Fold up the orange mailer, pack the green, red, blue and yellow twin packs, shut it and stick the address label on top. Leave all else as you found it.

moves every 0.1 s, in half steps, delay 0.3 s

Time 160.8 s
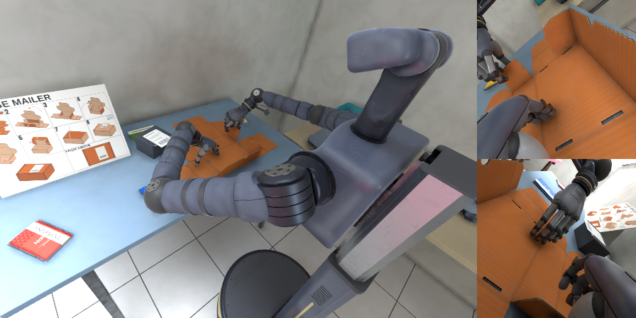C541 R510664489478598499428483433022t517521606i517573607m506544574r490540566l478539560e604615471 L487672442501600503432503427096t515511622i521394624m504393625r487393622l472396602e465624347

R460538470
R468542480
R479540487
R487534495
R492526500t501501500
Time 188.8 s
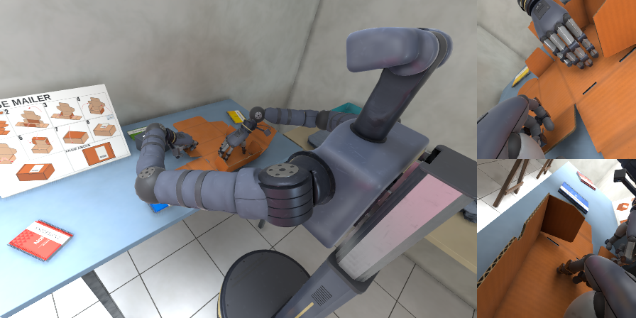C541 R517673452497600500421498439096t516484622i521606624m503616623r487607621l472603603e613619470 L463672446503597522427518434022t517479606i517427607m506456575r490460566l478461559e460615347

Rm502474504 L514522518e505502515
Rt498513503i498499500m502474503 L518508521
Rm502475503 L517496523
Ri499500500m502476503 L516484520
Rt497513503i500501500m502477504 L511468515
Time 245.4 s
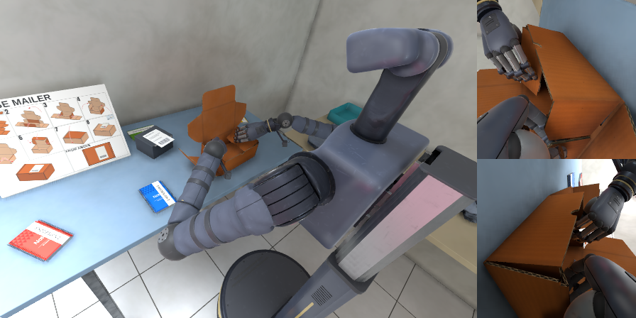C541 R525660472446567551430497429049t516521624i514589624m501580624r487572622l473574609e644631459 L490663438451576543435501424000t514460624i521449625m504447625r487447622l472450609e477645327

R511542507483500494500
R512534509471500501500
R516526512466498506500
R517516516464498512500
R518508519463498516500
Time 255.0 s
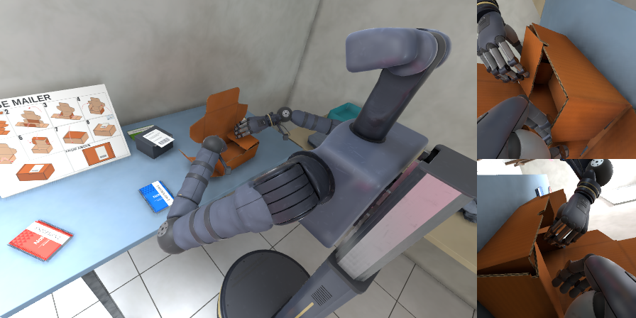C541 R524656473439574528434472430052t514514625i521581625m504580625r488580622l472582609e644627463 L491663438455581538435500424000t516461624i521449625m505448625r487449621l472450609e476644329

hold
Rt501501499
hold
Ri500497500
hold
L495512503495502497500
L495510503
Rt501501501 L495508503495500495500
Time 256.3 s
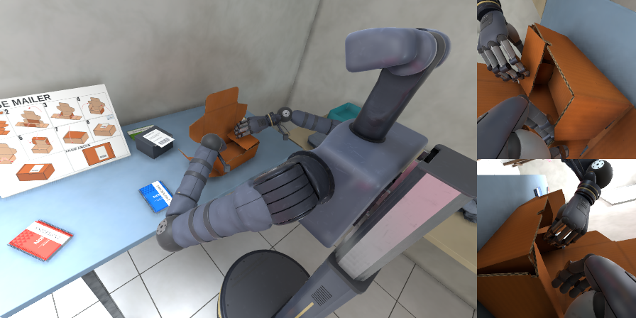C541 R524656473439574527435472430051t515514625i521579625m504580625r488580622l472582609e644627462 L490663439458583537435500424000t517460624i521449625m505448625r487449622l472450609e475643330

R495504497503500495500t500502500r500499500 L498512501
R493506494509500490500r500497500l500497500e491484512 Lt506467483r501502499
R490506491513500487500t501507500i500497500m500499500r500494500l500494500
R490508489518500484500t501508500i500496500m500498500
R492510492519500480500t501508499i500495500r500496500
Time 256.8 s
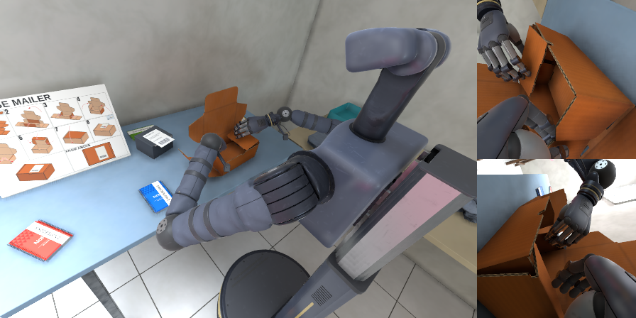C541 R524656472441575529434475429051t515514625i521579625m504580625r488580622l472582609e644626463 L490662439458583536435500424000t517460624i521449625m505448625r487449621l472450609e475643331

R495510495519500480500t501508499i500494499m500497500r500497500l500498500
R497512497521500482500t502509499i500493499m500496500r500497500l500497500
R498514500520500486500t502510498i500493499m500496499r500497500l500497500
R500518500519500488500t503512498i500493499m500496499l500497500
R501522502517498490500t503513498i500493499m500497499r500498500
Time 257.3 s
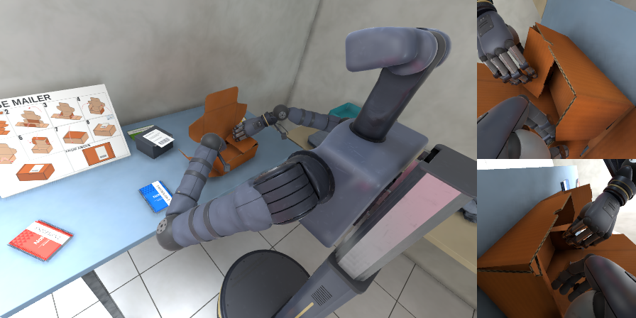C541 R523658471453577542432498427042t514519624i521576625m504577625r488573622l472575609e639623466 L490663439458583536435500424000t516460624i521449625m505448625r487449621l472450609e475642331

R503524503514498493500t503513498i500494499m500497500r500498500l500498500
R503524503511498496500t503513497i500494499m500497500r500497500l500498500 Lt505467483
R505524505506498501500t503513497i500494499m500497500l500497500
R506522508499500504500t503514497i500493499m500497500r500498500
R506522510494500507500t503514497i501493499m500497500r500498500l500498500
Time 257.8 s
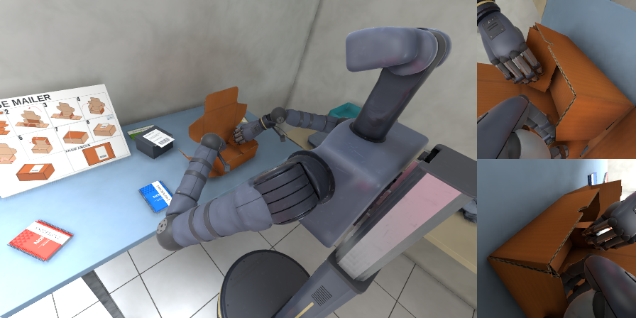C541 R524662472459573555432516428030t514525623i520569624m504571624r488569622l473571609e636623467 L490663439458583536435500424000t516460624i521449625m505448625r487449621l472450609e475642331

R505520512494500507500t503514497i501492499m500497500r500498500l500498500
R505520514492500506500t503514496i500491498m500496499r500497500l500497500
R505520514492500508500t503514496i500490498m500496499l500497500
R505520514494500507500t503514496i500489498r500498500l500497500 L497512503
R505518514497500505500t503514496i500489498m500497500r500498500
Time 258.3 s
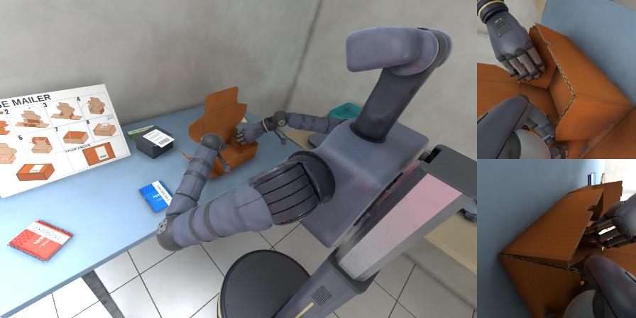C541 R525664473454571554432511428018t514532622i521565624m504566624r488566622l473568609e640624466 L490663439458583536435500424000t516460624i521449625m505448625r487449621l472450609e475642331

R503516513497500503500t504514496i500488497m500497500r500498500l500498500
R502516511496500501500t504515495i500486496m500496499r500497500l500498500
Rt505515494i500485495m500495498r500497500l500497500
Rt505515494m500495498r500497500
Rm500495499l500498500
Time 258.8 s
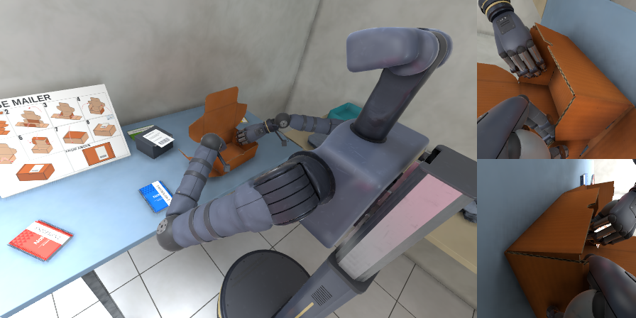C541 R526665475450570551432504427008t514539621i521562624m504562624r488562622l473564609e643624465 L490663439458583536435500424000t516460624i521449625m505448625r487449621l472450609e475642331

Rt505515495i499487496r500498500
Rm500495499r500496498l500498500
Rt506514495i499488496r500495498
hold
R500516508t506516494i499487496m501495498r501497499
R500518508500502500500t506518493i499486495m501494497l500499500
R500520508
Rt507518493m500493497l500499500
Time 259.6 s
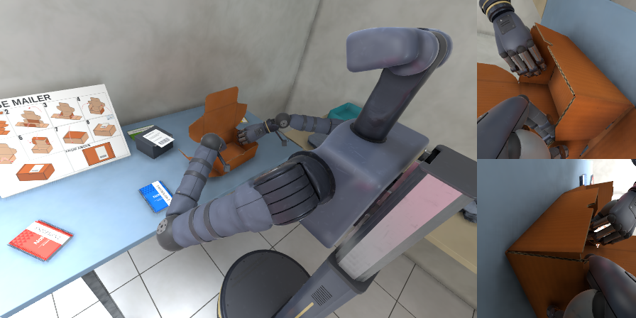C541 R526665475449570550432503427004t514540622i521558624m504559624r487558621l473559609e643624465 L490663439458583536435500424000t516460624i521449625m505448625r487449621l472450609e475643331

R500530508 L497512503
R500540508 Lt504467483
R502546509t505521491i500489496m500496499r500497499
R502550511
R502538511
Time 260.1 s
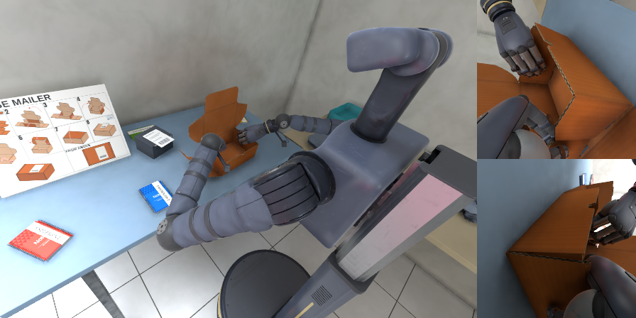C541 R526666475449569551431503427004t513539622i520557624m504558623r488558621l473558609e643624464 L490663438458583536435500424000t516460624i521449625m505448625r487449621l472450609e475642331

R502526511
R500530510
R500540510
R502548511
R502556511
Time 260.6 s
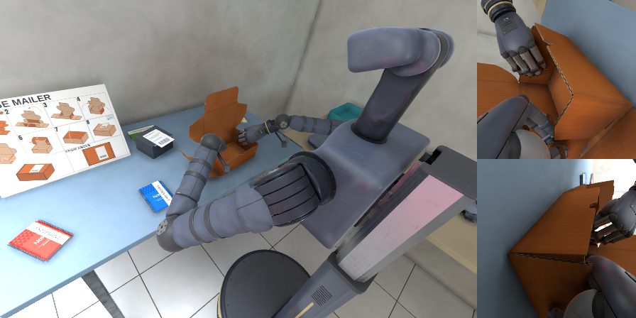C541 R526666475450570550431503428004t512539622i520558624m504558624r488558621l473558609e643624464 L490663438458583536435500424000t516460624i521449625m505448625r487449621l472450609e475643331

R502556511
hold
hold
hold
R502558511t506517494i500491497m500497499r500498499
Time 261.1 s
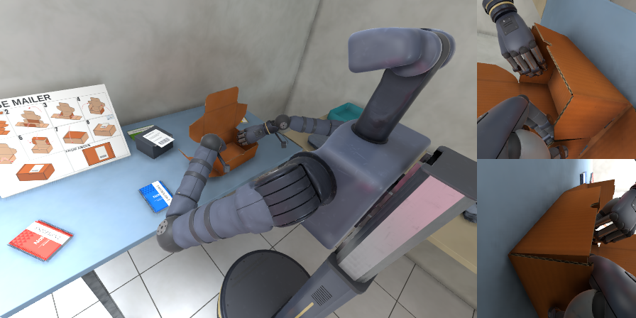C541 R526667475450570551431502428004t511539622i520557624m504558624r488558621l473558609e643625464 L490663438458583536435500424000t515460624i521449625m505448625r487448622l472450609e475642331

R504564511t506513496i500493498m500498500
R504566511t506511497i501495499m500499500r500499500
Rt506510497i501496499
Rt506509498i500497499m501500500
Rt506508498
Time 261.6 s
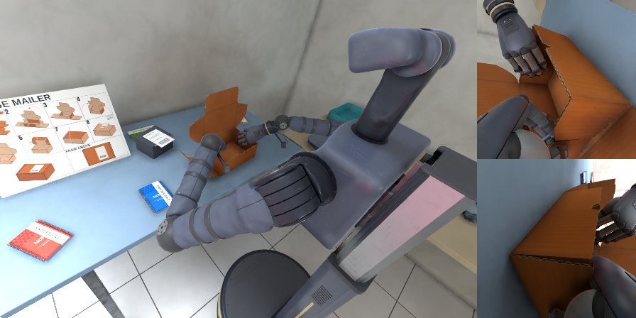C541 R526668474450571551430502428005t510538622i520557624m504558624r487558621l473558609e643625464 L490663438458583536435500424000t515460624i521449625m505448625r487448622l472450609e475642331

R504554511505496503500t505508498i500498499 Lt504475489i498521489r500502499
R504540511t505507498 Lt501491497i499507497m500501499r500501500
R504526511 L496506507t500501500i500499500m500499500r500499500l500499500
R502524511l500499500 L500482500497500497500t500502500i501498500m500498500r500498500l500497500
L502454490496500491500t500503500i500497500m500497500r500496500l500496500
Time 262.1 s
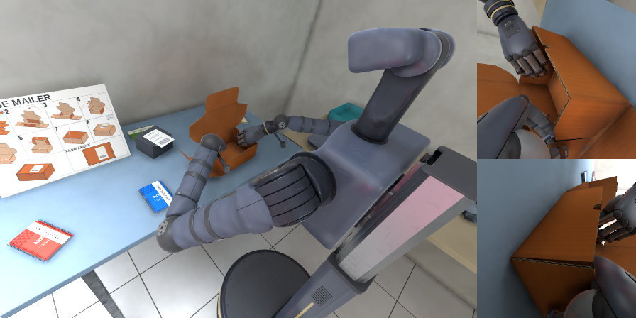C541 R525668474453573549430503429006t511536623i521557624m505558624r487557621l473558609e641625464 L490663438458583536435500424000t515460624i521449625m505448625r487448622l472450609e475643331

L495428476490504471500t500503500i500496500m500496500r500496500l500495500
L484416463483510451500t500504500i500494500m500495500r500494500l500493500
L469424456481512442500t500511500i500487500m500488500r501488499l500485500
L460436451484512439500t500518500i500482500m500486500r501485500l500479500e478474478
L442450441492510438500t500523500i500477500m499477500r501482500l499478501
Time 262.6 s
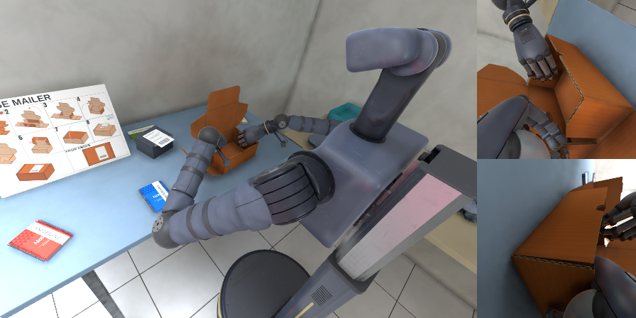C541 R526668475452572549431503428006t513537623i521558624m505558624r487557621l473557609e642625465 L491654435467588533434504425005t515464624i521445626m505444625r487444622l472446609e472639331

L424464429503510443500i500483500r500487501l500482500
L410492419516504457500t500509500m499488500r500488500l501490499
L406522420530498470500l501495499
L412554428541488483500i500499500
L426580439545482490500
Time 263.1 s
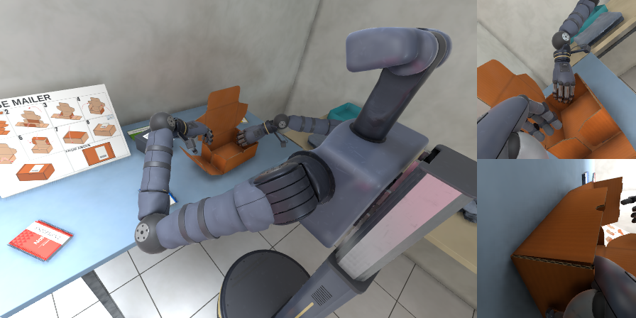C541 R526668475452572549431503428006t513537623i521558624m505558624r488557621l473557609e642625465 L480637419520594527436533431054t515488624i521419626m504419625r488422622l471417610e466632321

L455590465540482495500r500499500
L483584492529484499500
L505562514515490499500
L513538522
L510518517
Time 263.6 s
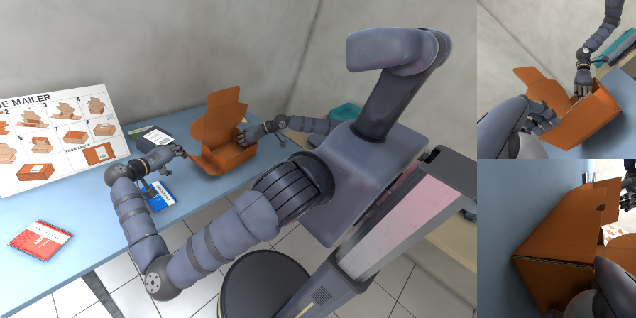C541 R526668475452572550431503428007t513536623i521558624m505558624r488557621l473557609e642625464 L461650402530574560449566444061t515491624i521416626m504415625r488415622l472412609e479642302

hold
L499502504500500500500
hold
L501502504
L506494510500500502500
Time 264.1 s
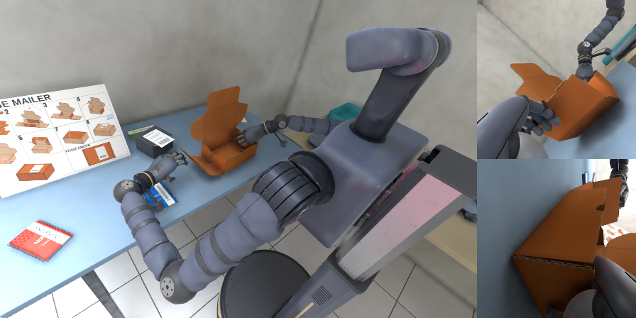C541 R526668475452572550431503428007t513536623i521558624m505558624r488557621l473557609e642625465 L462658404527570566452570447061t515491624i521416626m504415625r488415622l472412609e485648303

L512484519
L518474527499498504500
L525466533497498505500
L530466536496498507500
L532468538496496509500
L531472540495496511500
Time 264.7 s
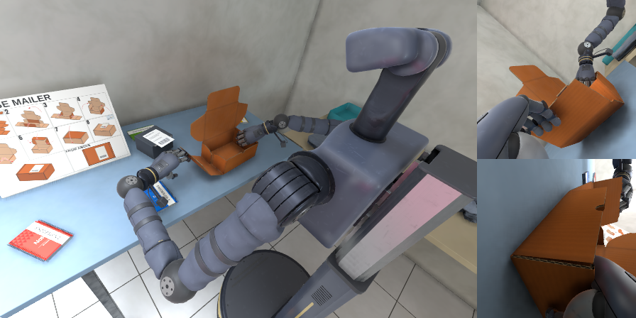C541 R526668475452572550431503428006t513536623i521558624m505558624r488557621l473557609e642625464 L465655407526570567451569447061t515491624i521416626m504415625r488415622l472412609e485648304

L531476540495496511500
L533480543496496509500
L535482543496498509500
L536490546496498507500i500499500
L538496546499496506500
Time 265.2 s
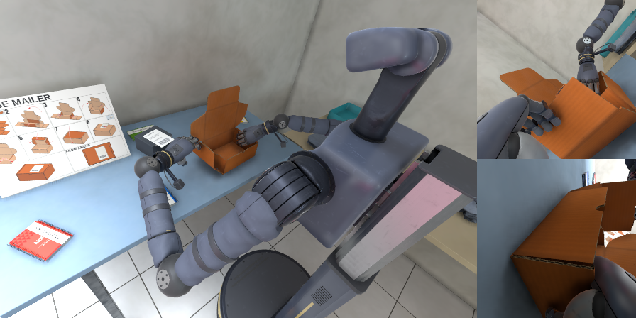C541 R526668475452572549431503428006t513536623i521558624m505558624r488557621l473557609e642625465 L474646417517575564446562442061t515491624i521416626m504415625r488415622l472412609e482646306

L538502546501496506500
L536506546
L536510546501498504500
L535518543503496505500i499498499
L528530538506494508500
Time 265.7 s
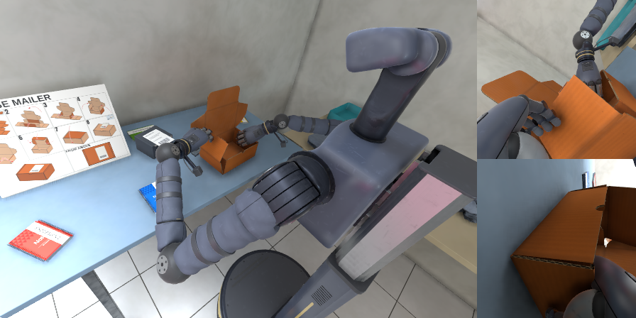C541 R526668475452572550431503428007t513536623i521558624m505558624r488557621l473557609e642625465 L484643428509577563444556439061t515491624i521416626m504415625r488415622l472412609e480647314

L522544530505492514500t500499500i500499500r500501500l500502500
L515544522499490522500t500494500i500503501m500502500
L511536515492490527500t500489500i501506501m500503500r500504500l500504500
L504528507487492530500t501481498i500511500m500506500
L501524504486494532500t501481497i500512499m500507499r500507500l500506500
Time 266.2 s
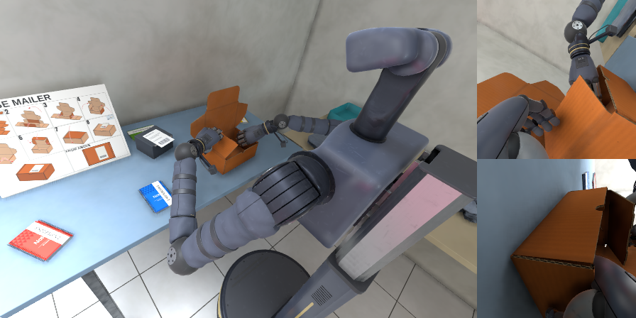C541 R526668475452572550431503428007t513536623i521558624m505558624r488557621l473557609e642625465 L492649438501575566443554439061t515491624i520415625m504415625r488415622l472413609e485651320

L500522502487496530500t502483496i500512498
L500522502487496528500t502489498i500508499
L501526504487496528500t502486497i500511498m500507499r500507500l500507500
L503530505487498530500t503487498i500511499r500507500
L505534505485498536500t504485497i500511499m500507500r500506500l500506500
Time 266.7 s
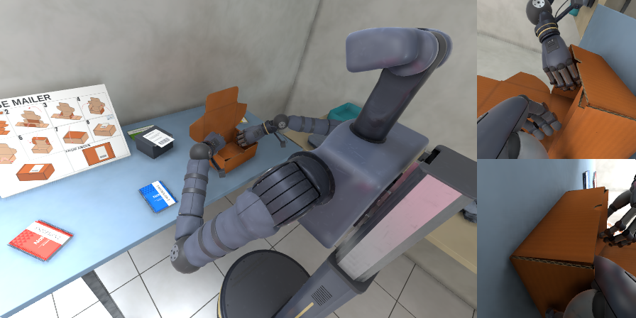C541 R525668475452572550431504428007t513536623i521557624m505558624r488557621l473557609e642625464 L492656438475578558435531430038t514476623i520424625m504423624r488422622l472420609e486652322

L504536507483500537500t505484496i500509499m500505500r500505500l500505500
L504532507487500530500t505482495i500507499m500506500r500505500l500505500
L501528504491500519500t506480494i500507498m500505499r500505500l500505500
L495528503t506478493i500508498m500504499
L493524503499502498500t507478492i500509498m500504499r500503500l500503500
